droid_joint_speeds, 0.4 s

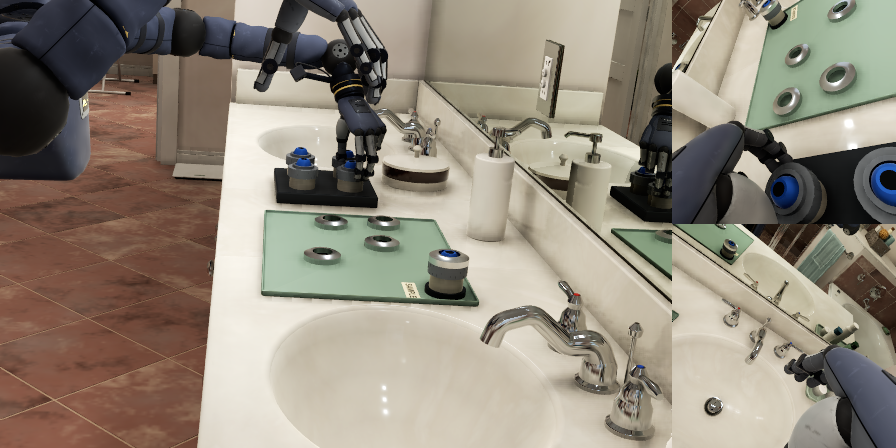R joints 84 88 -38 119 -92 102 -141, 390 -418 336, 0 0 -100, 98 -20 0, 96, tips 15 -12 123, 21 106 124, 4 106 125, -13 107 122, -28 104 102. L joints 81 53 -85 69 118 -67 -63, 605 308 63, -1 1 -100, -33 94 1, 58, tips 15 -9 125, 24 -82 126, 7 -82 125, -10 -43 56, -22 -42 51. Torso joints 711. Base. Camera 202 -1426 497, 20 93 -29, 98 -19 8

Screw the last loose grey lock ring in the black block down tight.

[0.01, -0.02, 0.01, 0.00, 0.00, 0.03, 0.01, 0.00, 0.000, 0.000, 0.000, 0.000, 0.000, 0.000, 0.000, 0.000, 0.000, 0.000, 0.000, 0.000, 0.000, 0.000, 0.000, 0.32, 0.31, -0.52, 0.78, -1.01, 0.84, 2.25, 0.39, 0.000, -0.004, 0.000, 0.001, -0.003, 0.000, 0.000, 0.000, 0.000, 0.000, 0.006, 0.011, -0.001, 0.005, 0.013, -0.003, 0.000, 0.000, 0.000]
